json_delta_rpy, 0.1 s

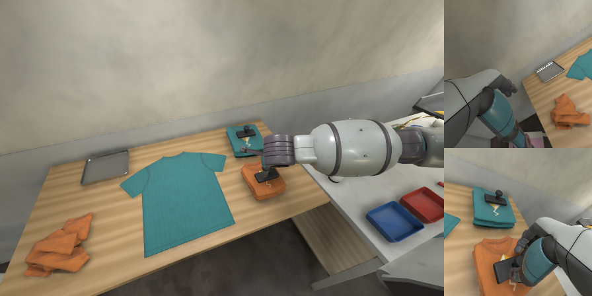R 538 -352 115, 0 0 -100, 70 -71 0, 35, tips 21 30 154, 29 87 155, 6 86 155. L 466 555 414, 0 0 -100, -100 0 0, 119, tips 21 13 152, 30 -130 154, 6 -130 154. Base. Head -20 45. Camera 188 -28 674, 66 -24 -71, -34 -94 0

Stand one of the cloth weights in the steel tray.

{"right": {"grip": 0.22, "thumb": {"thumb_x": 0.0, "thumb_y": 1.4, "thumb_z": 0.0}, "index": {"index_x": 0.0, "index_y": -1.6, "index_z": 0.0}, "middle": {"middle_x": 0.0, "middle_y": -1.6, "middle_z": 0.0}}}
